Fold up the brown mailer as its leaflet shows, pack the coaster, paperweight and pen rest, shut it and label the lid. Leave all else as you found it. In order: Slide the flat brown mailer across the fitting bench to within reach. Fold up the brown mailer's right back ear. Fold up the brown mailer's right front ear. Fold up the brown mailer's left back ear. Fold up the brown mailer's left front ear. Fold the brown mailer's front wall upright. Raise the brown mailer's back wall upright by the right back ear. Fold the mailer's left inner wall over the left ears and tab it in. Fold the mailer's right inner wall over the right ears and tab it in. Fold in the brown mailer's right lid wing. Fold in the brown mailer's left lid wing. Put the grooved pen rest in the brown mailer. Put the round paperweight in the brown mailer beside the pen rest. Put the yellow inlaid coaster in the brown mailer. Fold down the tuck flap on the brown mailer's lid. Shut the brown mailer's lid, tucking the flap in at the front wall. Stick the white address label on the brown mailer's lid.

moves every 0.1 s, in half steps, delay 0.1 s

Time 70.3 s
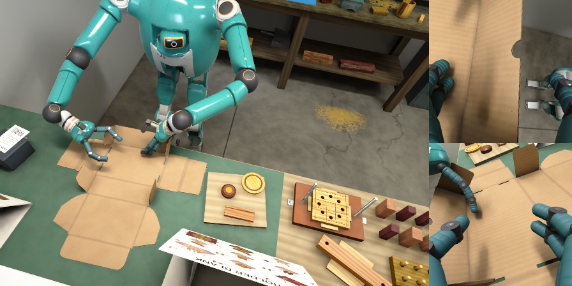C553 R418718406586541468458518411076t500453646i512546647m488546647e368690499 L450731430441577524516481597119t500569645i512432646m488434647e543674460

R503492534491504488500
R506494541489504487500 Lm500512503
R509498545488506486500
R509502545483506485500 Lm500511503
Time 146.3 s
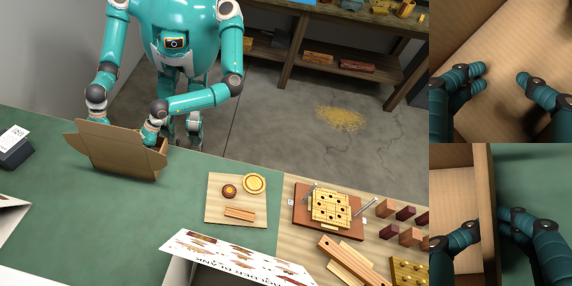C553 R403731413492594466402499522003t500480643i512501645m488501645e395707500 L441735407462586467449510585035t500527645i512475647m488475646e530681460

R494516478
L503536495m500496501
R499516495502500501500
Lm500497502
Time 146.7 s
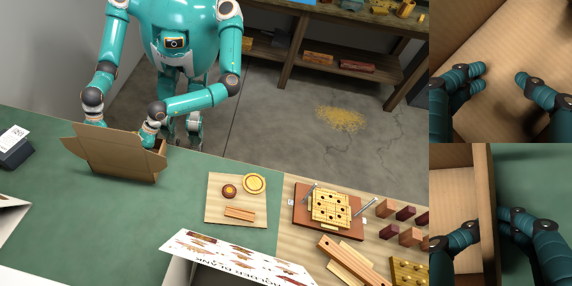C553 R402731411493594466402500519003t500480643i512501645m488501645e395705498 L440735405462586466447510584035t500526645i512475647m488474646e527681460

R499504495500500500500
hold
hold
hold
R499504497
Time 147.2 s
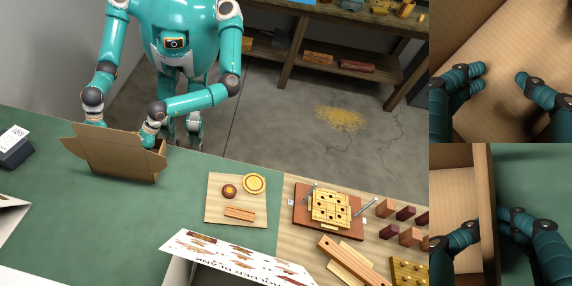C553 R402730410493594466402500519003t500480643i512501645m488501646e395705498 L440735405462586466447510584035t500527645i512475647m488474646e527681460

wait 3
Rt500518492i500486492m500484491
Rt500509497i500493497m500492496
Rt500499500i500501500m500501500
Rt500498500i500502500m500502500
Rt500497500i500503500m500503500
Rt500497500i500503500m500503500 Lm500497502
Rt500490501i500514500m500514500
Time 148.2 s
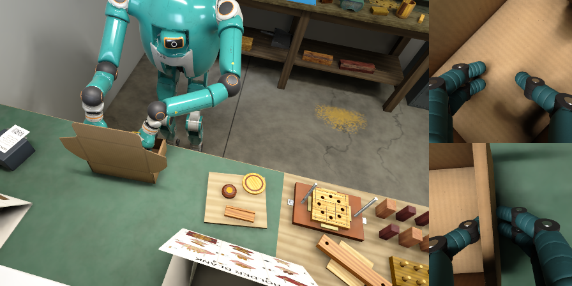C553 R402730411493594466402500519008t500477644i512503646m488503646e395705498 L440735405462586466447510584035t500527645i512475647m488474646e527681460

Rt500487501i500520500m500520500
R499504495t500491502i500519501m500519501
Rt500498501i500513501
Rt500503501
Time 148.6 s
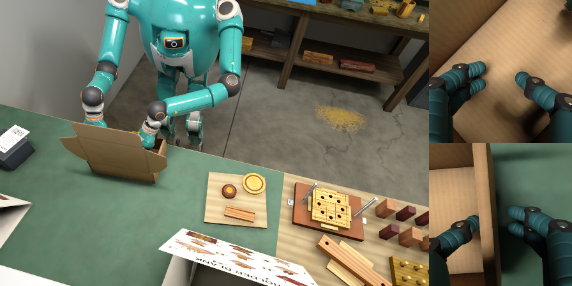C553 R402731410493594466402500519036t500466645i512519646m488520646e395705498 L440735405462586466447510584035t500527645i512475647m488474646e527681460

R499502497t500506500m500503500
R499500497503500499500t500506500
R499492497
R499480497
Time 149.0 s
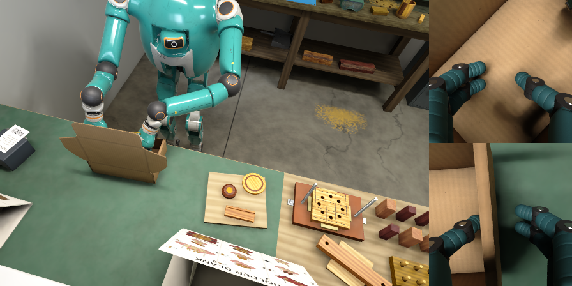C553 R402730410493594466402500519038t500471646i512525646m488526647e395704498 L440735405462586466447510584035t500527645i512475647m488474646e527681460

R499458497 Lt500504501
R499430495
R494420494497496501500
R486430492490488501500 Lm500496502
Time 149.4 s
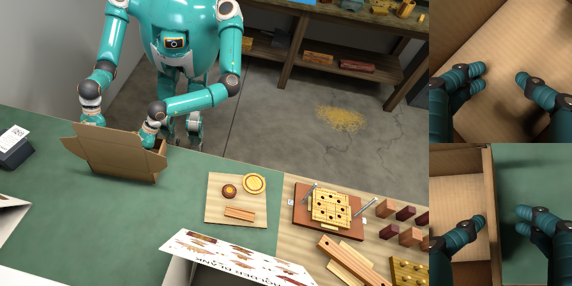C553 R402720410493594466402500519036t500473646i512525646m488526647e395700494 L440735405463586466447510584035t500527645i512475647m488474646e527681460

R475458488477474500500
R463488480462460498500
R455508478454452499500
R453510477452448499500
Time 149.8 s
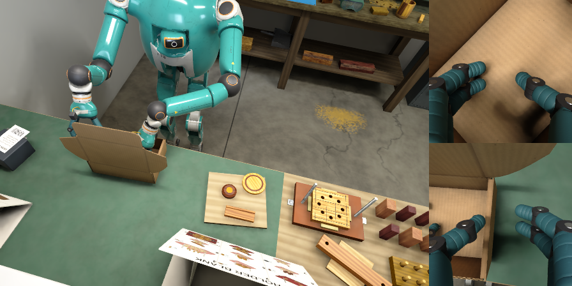C553 R397709408501586450400502500036t500473646i512525646m488526647e388702497 L440735404463586466447510584036t500527645i512475647m488474646e527681460

R457508475454446499500
R457506470459444494500 Lm500495502
R459504467467446492500
R466502464479448492500
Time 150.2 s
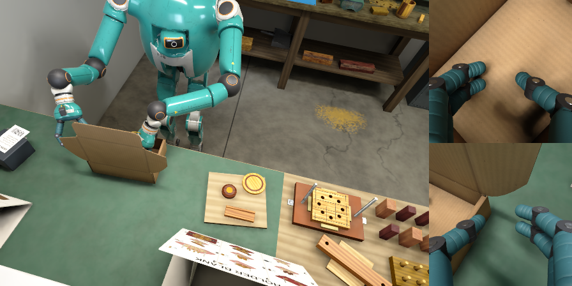C553 R388709402529565429408497460036t500473646i512525646m488526647e378708508 L440735405463586466447511584035t500527645i512475647m488474646e527681460

R476496462484448491500
R496488463487452490500
R518482466488460488500
R536486486493486491500
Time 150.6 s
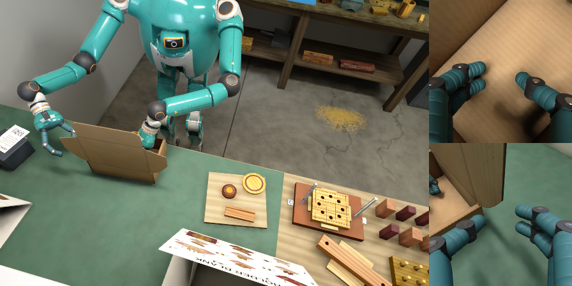C553 R384707395559552438429495429036t500473646i512525646m488526647e372695500 L440735405463586466447511584035t500527645i512475647m488474646e527681460

R545494510499512497500
R550500522500524500500 Lt500503502
R549500527500534500500
R551504532501544498500
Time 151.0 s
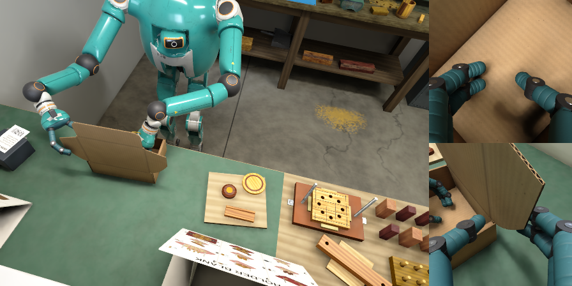C553 R393704396559548435428495431036t500473646i512525646m488526647e376701502 L440735405463586466447510584035t500527645i512475647m488474646e527681460

R554506534500550500500 L505536499502498497500
R570504523500556500500m500495499e547554542 Lt500504502
R586502504501560498500m500492499e555532516
R582502474499554497500m500492498e576512485
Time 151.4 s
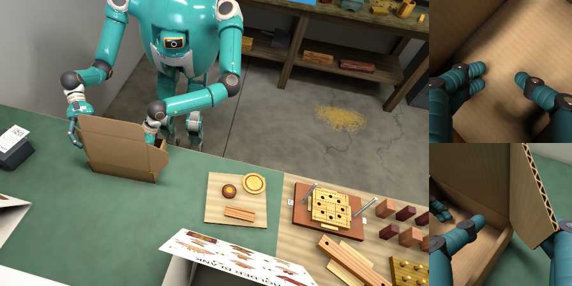C553 R404704403530548418407495463040t500473646i512529647m488531647e385716514 L440735405463586466447510584035t500526645i512475647m488473647e527681460

R569502450498546499500i500492499m500493499e591496463 Lt500505502
R547502444499530502500i500488498m500498500 Lm500497502
R527502446502516501500i500486498m500501501 Lt500507502m500499502
R511502453502508501500i500486497 Lt500508502m500500502
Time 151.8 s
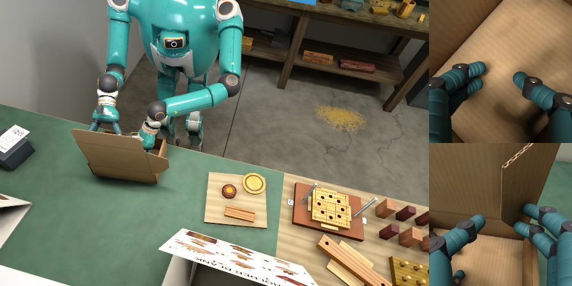C553 R418704396501547412400496496038t500473646i512534648m488523646e401716509 L440735404463586465446511584034t500524645i512475647m488471647e527681460

R507504465i500488498m500502500 Lm500502501
R504504477i500490498 Lt500509502
R501504491i500494499 Lm500503501
R496504514500498500500 Lt500510502m500504501
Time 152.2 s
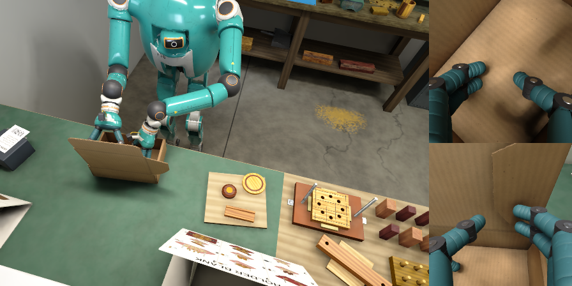C553 R419704389498547412400495500034t500473646i512522646m488525647e405712504 L440735404463586464446512584035t500524645i512475647m488470648e527681460

R490504536500492500500i500499500 Lm500504500
R477506551502484501500i500501501 Lt500510501m500504500
R462506557503474499500i500503501e432524544 Lm500505500
R446504549503464499500i500504501e407512543 Lm500505500
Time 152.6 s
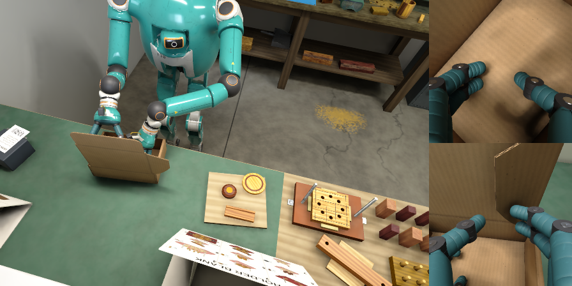C553 R417704397503547412400495494033t500473646i512520645m488526647e401717509 L440735404463586464446512584036t500526645i512475647m488471647e527681460

R436504541502460501500i500505501e399496538 Lt500509502m500505500
R447500550506468501500 Lm500505500
R470498563514480504500 Lm500506500
R488500560514488504500i500502500
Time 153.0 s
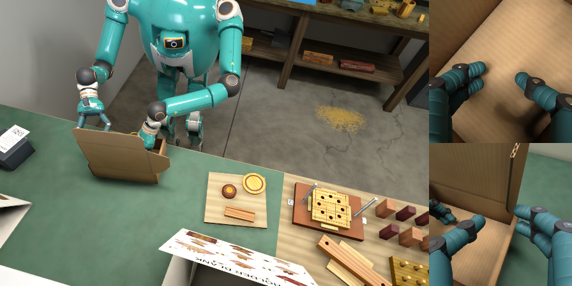C553 R406704408525549416405495469035t500473646i512524647m488526647e381717518 L440735403463586464446512583036t500526645i512475647m488472647e527681460

R494502545512492503500 Lm500507500
R496504523
hold
Lt500509503m500508499
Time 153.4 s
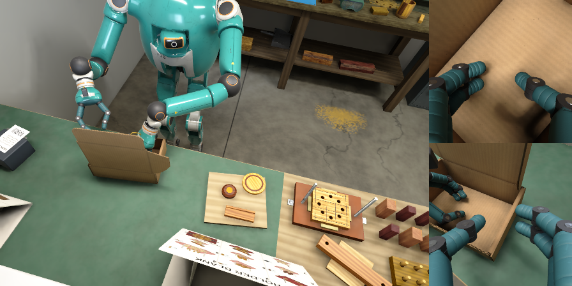C553 R404703419529556422407496463036t500473646i512526647m488526647e376717522 L440735403463586464446512583036t500526645i512475647m488472647e527681460

hold
R499502497
Lm500509499
L503522506505496499500
